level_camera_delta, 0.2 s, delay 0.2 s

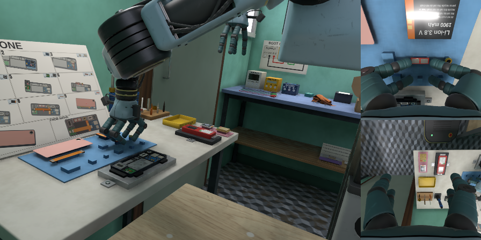R 185 -3 981, 0 100 0, -53 0 -85, 112, tips 19 -66 131, 19 66 131, -19 66 131, -19 -66 131. L -134 291 739, 0 100 0, 53 0 85, 28, tips 18 22 109, 19 -22 109, -19 -22 109, -19 22 109. Base. Camera 1119, 3 26 96, 99 -11 0

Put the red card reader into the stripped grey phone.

R500500500 L499500499500500500491t500495500i500505500m500505500r500495500 B500500500
